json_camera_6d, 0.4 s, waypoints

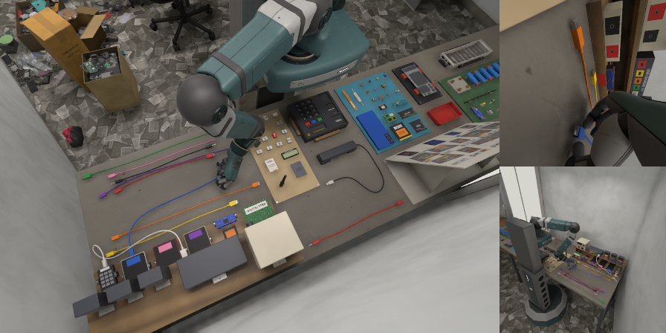R -121 37 938, -71 29 64, 3 93 -38, 14, tips 17 25 105, 18 66 106, 6 43 73. Base. Camera 1690, 3 -38 -93
{"arm": {"position": [-0.121, 0.037, 0.938], "rotation": [0.700, 0.247, 0.670, 0.033, 0.926, -0.376], "gripper": 0.014, "thumb": [0.017, 0.025, 0.105], "index": [0.018, 0.066, 0.106], "middle": [0.006, 0.043, 0.073]}, "base": [0.000, 0.000, 0.000]}

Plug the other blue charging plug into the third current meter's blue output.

{"arm": {"position": [-0.121, 0.038, 0.938], "rotation": [0.698, 0.245, 0.673, 0.040, 0.925, -0.378], "gripper": 0.013, "thumb": [0.018, 0.030, 0.106], "index": [0.018, 0.065, 0.107], "middle": [0.006, 0.043, 0.074]}, "base": [0.000, 0.000, 0.000]}
